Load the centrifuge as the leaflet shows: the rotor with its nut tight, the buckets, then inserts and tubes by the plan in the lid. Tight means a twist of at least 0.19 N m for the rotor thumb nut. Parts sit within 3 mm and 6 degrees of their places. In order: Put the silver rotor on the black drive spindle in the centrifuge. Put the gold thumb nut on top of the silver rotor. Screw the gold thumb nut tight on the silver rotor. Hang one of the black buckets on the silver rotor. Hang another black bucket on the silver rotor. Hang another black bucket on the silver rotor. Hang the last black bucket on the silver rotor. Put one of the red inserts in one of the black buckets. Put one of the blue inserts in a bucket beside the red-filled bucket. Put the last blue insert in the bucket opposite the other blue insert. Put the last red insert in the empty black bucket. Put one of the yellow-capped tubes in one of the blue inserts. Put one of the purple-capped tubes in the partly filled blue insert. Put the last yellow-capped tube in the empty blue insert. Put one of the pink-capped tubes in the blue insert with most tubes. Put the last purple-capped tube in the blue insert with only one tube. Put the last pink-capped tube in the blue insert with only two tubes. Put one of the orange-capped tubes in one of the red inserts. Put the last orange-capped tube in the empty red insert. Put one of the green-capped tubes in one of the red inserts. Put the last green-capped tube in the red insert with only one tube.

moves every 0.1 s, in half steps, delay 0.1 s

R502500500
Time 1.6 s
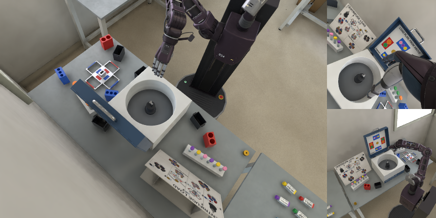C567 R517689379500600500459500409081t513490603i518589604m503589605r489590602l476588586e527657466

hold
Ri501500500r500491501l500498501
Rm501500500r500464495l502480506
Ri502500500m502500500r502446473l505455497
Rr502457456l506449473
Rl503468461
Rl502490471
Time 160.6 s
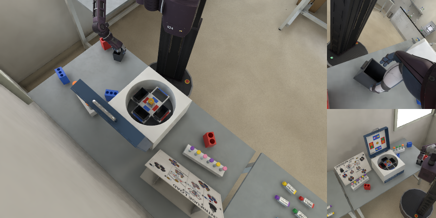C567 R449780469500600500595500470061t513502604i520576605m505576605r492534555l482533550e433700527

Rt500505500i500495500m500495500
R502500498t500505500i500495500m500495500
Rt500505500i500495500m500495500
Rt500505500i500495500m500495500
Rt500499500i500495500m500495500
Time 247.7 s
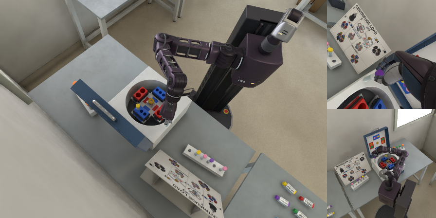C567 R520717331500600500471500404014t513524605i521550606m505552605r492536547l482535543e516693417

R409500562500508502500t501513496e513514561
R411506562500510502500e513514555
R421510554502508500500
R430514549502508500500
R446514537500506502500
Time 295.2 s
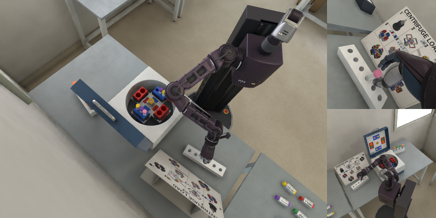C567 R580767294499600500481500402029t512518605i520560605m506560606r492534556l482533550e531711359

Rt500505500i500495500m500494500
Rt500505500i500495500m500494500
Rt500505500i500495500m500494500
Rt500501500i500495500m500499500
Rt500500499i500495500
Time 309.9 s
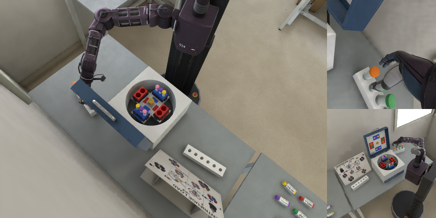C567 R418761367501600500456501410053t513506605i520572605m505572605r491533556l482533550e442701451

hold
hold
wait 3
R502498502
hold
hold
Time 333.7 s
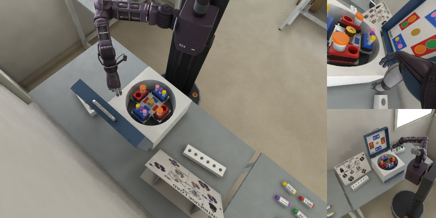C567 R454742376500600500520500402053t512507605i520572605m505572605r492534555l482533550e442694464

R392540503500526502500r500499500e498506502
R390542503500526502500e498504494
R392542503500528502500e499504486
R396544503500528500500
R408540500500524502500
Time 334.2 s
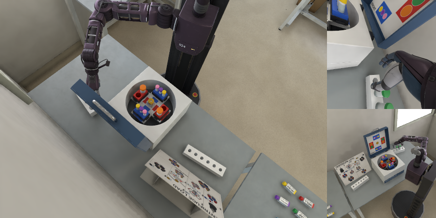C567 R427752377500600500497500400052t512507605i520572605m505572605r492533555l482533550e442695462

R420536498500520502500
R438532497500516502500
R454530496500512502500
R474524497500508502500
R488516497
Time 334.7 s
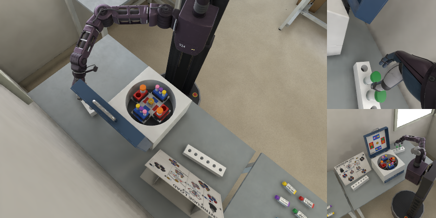C567 R410761376500600500483500401052t512507605i520572605m505572605r492533555l482533550e442699456

hold
hold
hold
R502500500
R502502500t500505500i500494500m500495500
R504514500500502500500
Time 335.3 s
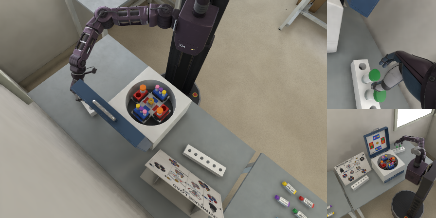C567 R409763376500600500482500402052t512507605i520571605m505572605r492533555l482533550e442699455

R506526500t500505500i500494500m500495500
R504526500t500504500i500495500m500495500
R504518500t500504500i500495500m500495500
Rt500504500i500495500m500495500
Rt500504500i500495500m500496500
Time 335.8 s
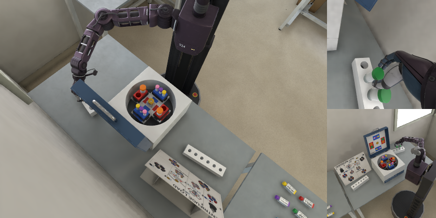C567 R409768376500600500481500402036t512514605i520562605m505563605r492533555l482533550e442701454

Rt500504500i500495500m500496500
Rt500504500i500495500m500496500
Rt501500500i499500500m500496500
Rm500498500
Rt501508498i499496499m500498499
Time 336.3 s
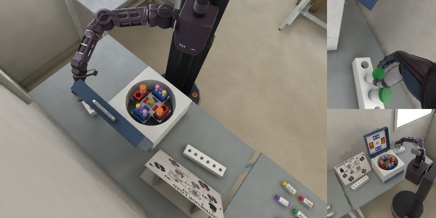C567 R410768376500600500481500402030t513516605i520558605m505558605r492533555l482533550e442701454

Rt500516496i499492498m500496498r500500498l500500498
Rt500521495i499490498m500493497
Rt501518496r500500497l501500498
R502494500m499492498l501500498
R502490500i499490497m499492497r500500498
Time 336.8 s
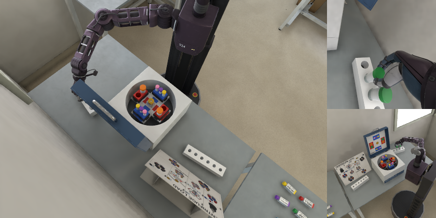C567 R410768376500600500481500402027t512519604i520558605m506558605r492533553l483533548e442701454

R502478500r500500498l500500498
R504468500
R504456500r500500498l500500498
R504450502
R502450502m500493498r500500498l500501498
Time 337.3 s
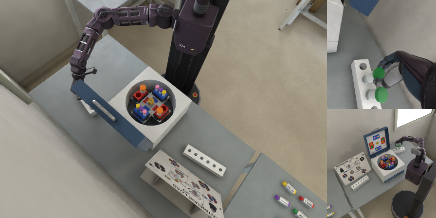C567 R410761376500600500481500402027t512518604i520557605m505558605r492533550l483533545e442699456

R502454500
R502464500
R502474500r499501499l500501499
R502486500
hold
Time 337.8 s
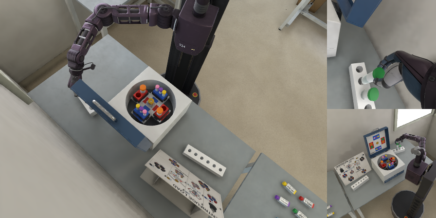C567 R409753376500600500481500402027t512518604i520557605m505558605r492534548l482534543e442696458

hold
Rr500501499l500501500
hold
R504494500
R506488500e498488504
R514474501500498500500
R528460501500494500500
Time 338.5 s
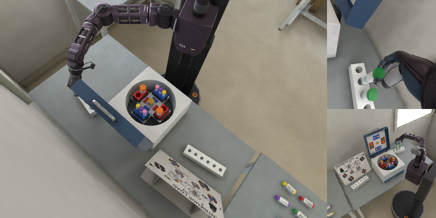C567 R410751376500600500481500402027t512518604i520557605m505558605r492535547l482535543e442695458

R546448502500490500500
R566438501500486500500
R582432502500484500500
R592430500500480498500
R596430503500480498500
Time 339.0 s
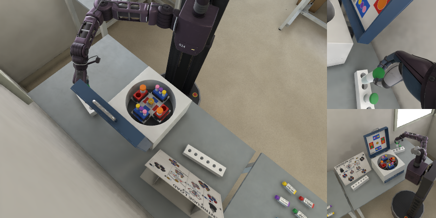C567 R424738376499600500491500400027t512518604i520557605m505558605r492535547l482535543e442692464

R600432501500478498500
R604434501502478500500
R608440499502478498500
R610448497502478498500
R614458495500476498500e501480482
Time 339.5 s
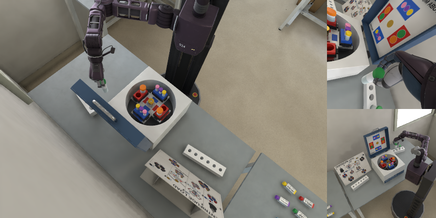C567 R448722377500600500509500400027t512518604i520557605m505558605r492535547l482535543e442689464

R616468493500476498500e501478474
R617480491500478498500e502480466
R611494491502480498500e502484462
R599504491502482500500
R582512492500484500500
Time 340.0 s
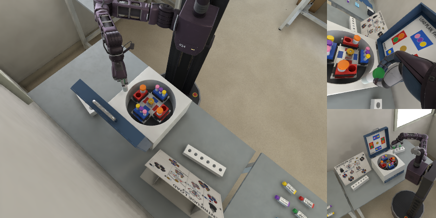C567 R474717375500600501527501404027t512518604i520557605m505558605r492535547l482535543e442684456

R564516493500488498500
R544518496500492498500
R528514497
R516510499500498500500
hold
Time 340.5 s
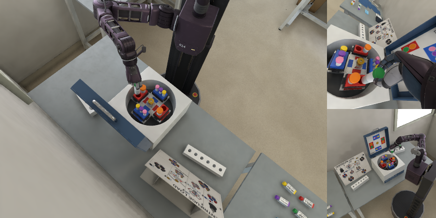C567 R486721374500600501534501406027t512518604i520557605m505558605r492535547l482535543e443684451

hold
hold
R502500500498500500500
R502504500
R502508500
R502510500
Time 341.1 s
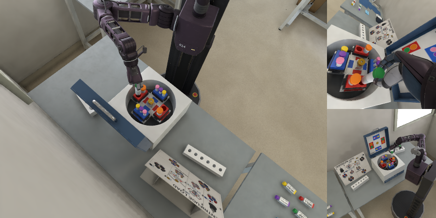C567 R487722373500600500534500406027t512518604i520557605m505558605r492535547l482535543e443684451

R502514500
R502516500
R502522500
R502528500
R502546500
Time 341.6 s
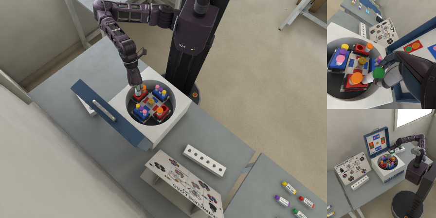C567 R487726373501600500534500406027t512518604i520557605m505558605r492535547l482535543e442686451

R502562500
R502566498
R502556498
R504540498
R504524500
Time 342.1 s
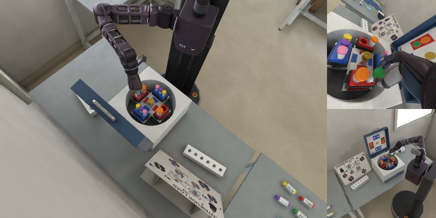C567 R487740373501600500534500406027t512518604i520557605m505558605r492535547l482535543e442691451

R502512500
R502506500
hold
R502500500
R502500500
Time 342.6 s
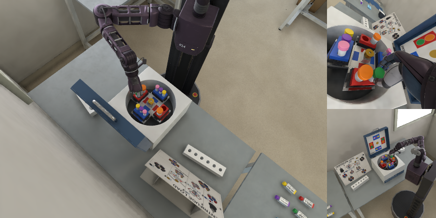C567 R487742373500600500534500406027t512518604i520557605m505558605r492535547l482535543e442692451

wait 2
Rt501509499i499495499m500496499r500501500
R502498500t501500500i500499500m500499500r500500499
Rt500498500i500502500m500502500r500499500
R502496500t500496500i500504500m500504500r500499500
R502490500t500491500i500512500m500511500r500500501l500500501e500488504
R502484500t500489500i500513500m500512500r500499503l500498504
R498476500t500493500r500499506l500499503
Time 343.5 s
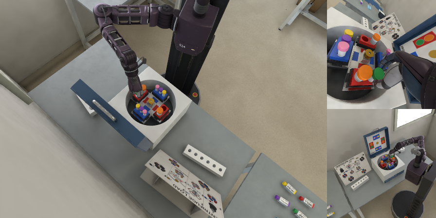C567 R487741373500600500534500406046t512509605i520568605m505568605r492534548l482535544e442690451

R492472500l501498504
R470474497500502500500l501499503
R448484496500506500500r500500502
R422494498500508500500
R404506501500510500500r500500501l500500501
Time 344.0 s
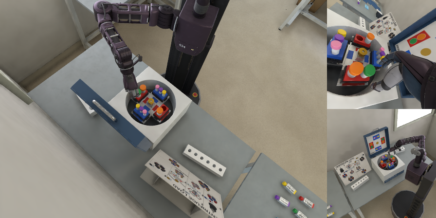C567 R477736372501600500531500405053t512506605i520572605m505572605r492533554l482533549e442690455

R392518505500512502500r500500501l500500501
R385526509500512502500
R387530513500512502500
R387536517500512500500
R391538521500512502500e503508518
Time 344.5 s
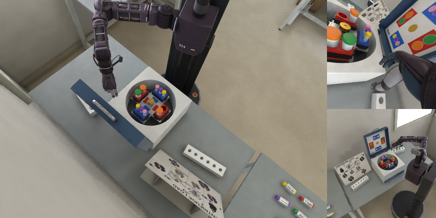C567 R450742375501600500522500402053t512506605i520572605m505572605r492533555l482533550e442693463

R391538523500510502500e501504512
R393538525500510502500
R391542527500510502500
R393542527500510502500
R395540527500510502500
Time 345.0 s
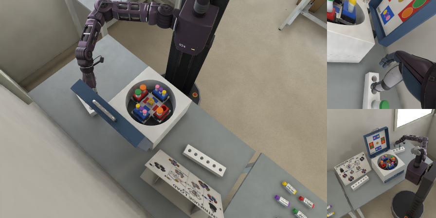C567 R422753381501600500514500401053t512506605i520572605m505572605r492533555l482533550e442696464

R407534522500508502500
R417532520500508502500
R437528513
R453526512500504502500
R472520507
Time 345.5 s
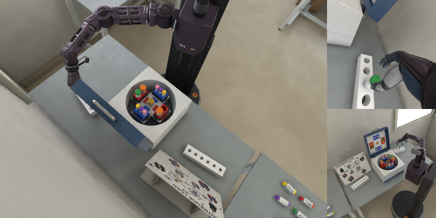C567 R404760385501600500509500400053t512506605i520572605m505572605r492533555l482533550e442700456

R486516503
R496508500
hold
hold
hold
hold
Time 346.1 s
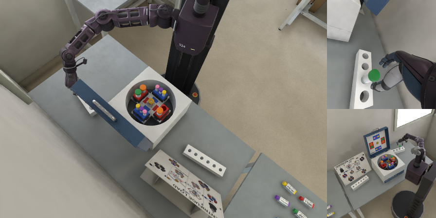C567 R401763385500600500508500400053t512506605i520572605m505572605r492533555l482533550e442702454

hold
R504498502
hold
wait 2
R504512500t500505500i500495500m500495500
R506526502500502500500
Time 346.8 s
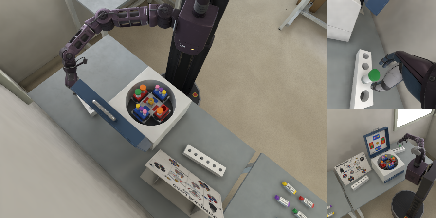C567 R401763386500600500508500400052t512507605i520571605m505571605r492533555l482533550e442702454

R506528502i500495500m500495500
R504518502t500504500i500495500m500495500
Rt500504500i500495500m500495500
Rt500504500i500495500m500495500
Rt500504500i500495500m500495500
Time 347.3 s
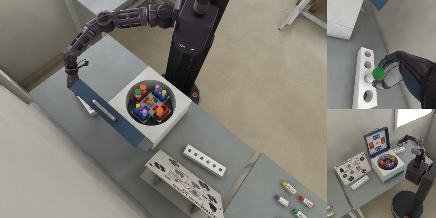C567 R402768386500600500507500400037t513514605i520563605m505563605r492533555l482533550e442704454

Rt500504500i500495500m500495500
Rt500505500i500495500m500495500
Rt500505500i500495500m500495500
Rt500501500i500499500m501500500
Rt501508498i499497499m500497499r500501500
Rt501515496i499494498m500494497r500500498l500500498
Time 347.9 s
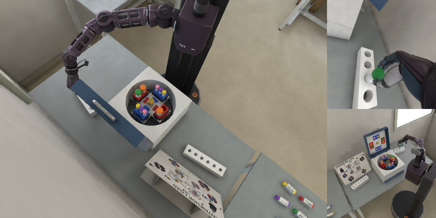C567 R402768386500600500507500400029t513516605i520558606m505558605r492533555l482533550e442704454

Rt502520495i499491498m500491497
R504494500t501518496i499491498r500500497l501500498
R504490500i499490498m500491497l501501498
R502478500r500500498
R502468500r500500498l500500498e498480504
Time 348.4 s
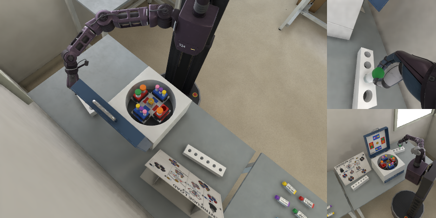C567 R402766386500600500507500400027t513518604i520557606m505558605r492534552l483534547e442703454

R502456500
R504450500t501518495r500500498l500500498
R504450500
R504454502
R502464500r500501498l500501499
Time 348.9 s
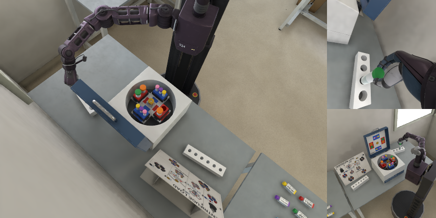C567 R402755386500600500507500400027t513518604i520557606m505558605r492533549l482534544e442698457

R502474500
R502484500
hold
hold
Rt502518496r499501499l500501499
hold
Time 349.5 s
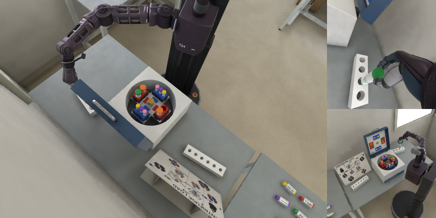C567 R402752386500600500507500400027t513518604i520557606m505558605r492535548l482535543e442697458

R504494500
R506486498
R514472497500498500500
R526458493500496500500
R547444488500496500500
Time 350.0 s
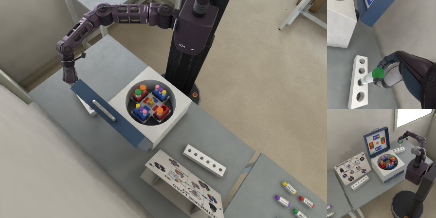C567 R404748385500600500508500400027t513518605i520557606m505558605r491535547l482536543e442695459

R569434481500494500500
R587430480500490500500
R597430479500488500500
R603432481500488498500
R607436481500490498500
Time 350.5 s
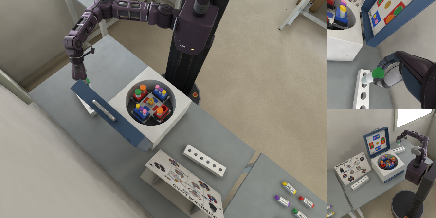C567 R424732381500600500516500401027t513518605i520557606m505558605r491535547l482536543e442691465

R611438483500490498500e502482502
R611440483500488498500e500480494
R611442483500488498500e501480486
R613446485500488498500e501480482
R615450485500488498500
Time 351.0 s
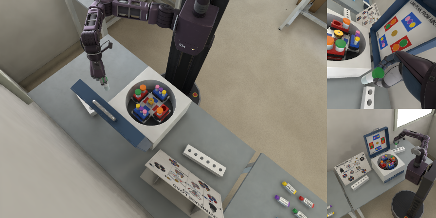C567 R450718377500600500524500403027t513518605i520557606m505558605r491535547l482536543e442687464

R617452484500488498500
R617456482500488498500
R619462480500488498500
R619472478500486498500e509466446
R619480474500486498500
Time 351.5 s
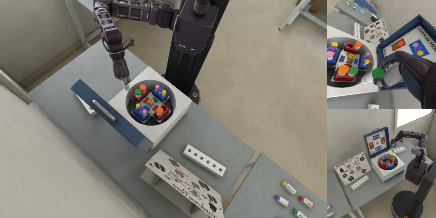C567 R478708372501600500534500406027t513518605i520557606m505558605r491535547l482536543e443680453

R620490470500486498500
R620500464500488498500
R616512459500488500500
R614522455500486500500e536478410
R602532455500486500500
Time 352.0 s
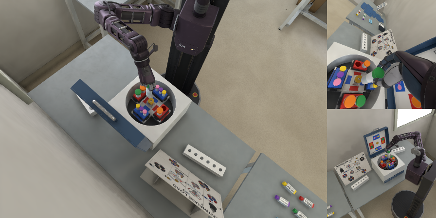C567 R506709363501600501544500410027t513518605i520557606m505558605r491535547l482536543e450674432

R586538458498490498500
R568542465498492498500
R549542472498494498500
R531536481498496500500
R516526491
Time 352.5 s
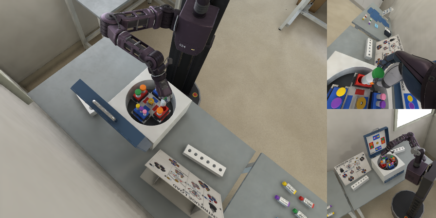C567 R521719355502600500550499414027t513518605i520557606m505558605r491535547l482536543e457675418

R508516498
R504506500
hold
hold
R502502500
R502504498
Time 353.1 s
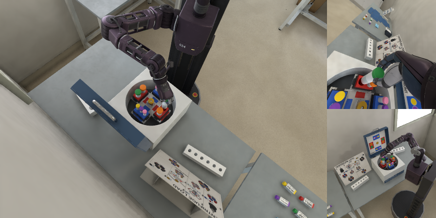C567 R522721355502600500550499414027t513518605i520557606m505558605r491535547l482536543e457676417

R502508498502500500500
R502510500
R502514500
R502516502
R502522502
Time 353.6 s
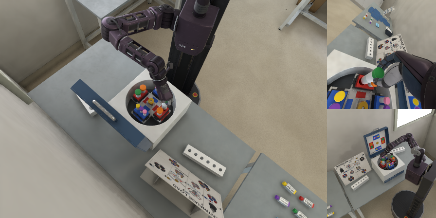C567 R522724354502600501550500414027t513518605i520557606m505558605r491535547l482536543e457678416

R502530502
R502548500e498518496
R504562500
R504564500
R504558500
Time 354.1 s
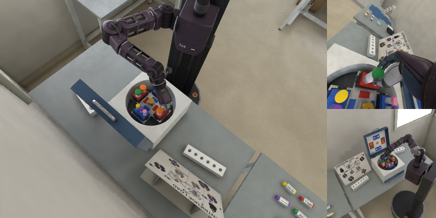C567 R522736354502600501550500414027t513518605i520557606m505558605r491535547l482536543e457684415

R502540500
R502524500
R502510500t503518496i498490497r500501500
R502506502
hold
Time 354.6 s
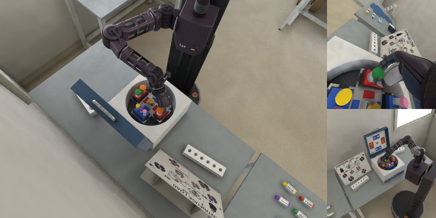C567 R522742354502600501550500414027t514518605i520557606m505557605r491536547l482536543e457687414

hold
hold
Rt500510498i499495499m500496499
R502498500t499500500i501500500m500500501
Rt500498500i500502500m500502500
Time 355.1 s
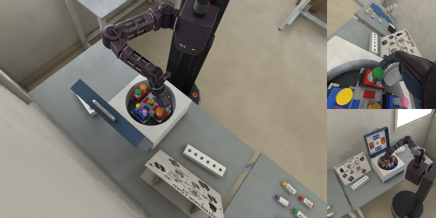C567 R522742354502600501550500414028t514517605i520558606m505557605r491536547l482536543e457687414

R504496500t500496500i500504500m500504500
R504492500t500491499i500511499m500511499r500500501l500500501
R504486502t499493500i500510500r500497503l500498504
R502476504t499497500i500506500m500506500r500498505l500499503
R500466510r500499503l501498504
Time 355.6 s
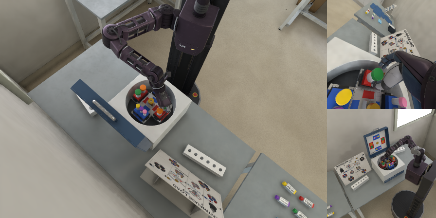C567 R522740354502600501550500414047t513509605i520568605m505568605r491534550l481534546e456686415

R499454524r500500502l500500502
R496448542r500500502
R495438558l500500501e480460545
R493430568r500500502l500500501
R493430568r500500502
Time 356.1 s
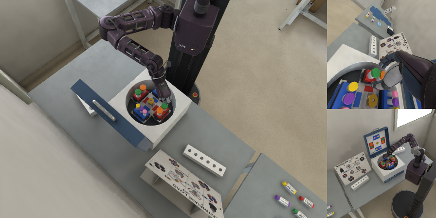C567 R520726365502600500550499414046t513510605i520568605m505568605r491534553l481534548e453678423

R493436560l501500501
R496450548r500500502
R496462540r500500501
R499478528l500499501
R499490518
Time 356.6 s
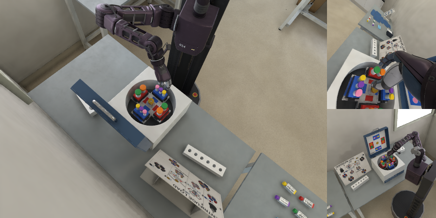C567 R519715376502600500550499414046t513510605i520568605m505568605r491534555l482533549e449674433

R502496508
hold
hold
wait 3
R502502500
hold
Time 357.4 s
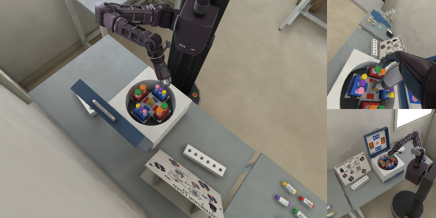C567 R518715377502600501550500414046t513510605i520568605m505568605r491534555l482533550e449673433

hold
hold
hold
hold
hold
